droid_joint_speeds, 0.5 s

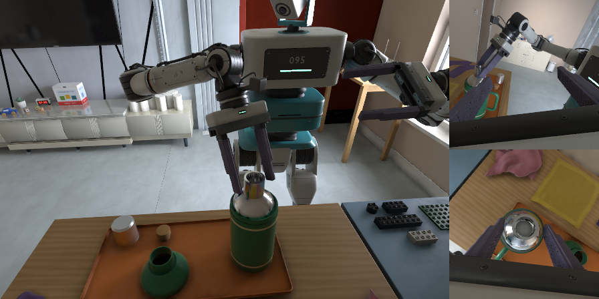R joints 85 51 -69 112 78 -82 -149, 526 -174 257, 42 22 -88, 47 -88 1, 75. L joints 34 49 -14 116 -48 67 -22, 379 85 397, -6 -99 -9, -90 1 43, 128. Torso joints 348. Base. Camera 958 -239 608, -85 0 -53, 2 100 -3

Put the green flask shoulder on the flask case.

[-0.02, 0.34, 0.10, 0.05, 0.26, -0.19, 0.30, 0.33, 0.00, 0.00, 0.00, -0.01, 0.00, 0.00, 0.00, 0.00, 0.000, 0.000, 0.000, 0.000]
